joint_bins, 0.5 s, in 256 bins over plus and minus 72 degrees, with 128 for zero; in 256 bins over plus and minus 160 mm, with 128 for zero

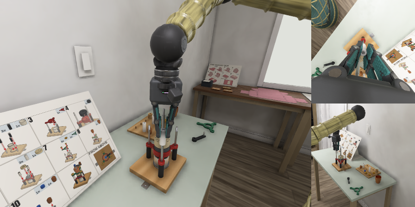R joints 113 31 49 102 -74 -59 -28, 744 -124 207, 0 1 -100, 100 -5 0, 14. Torso joints 751. Base. Camera 769 244 423, 0 -94 -35, -100 -1 3

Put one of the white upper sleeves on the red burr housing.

127 128 128 128 127 129 128 19 128 128 128 128
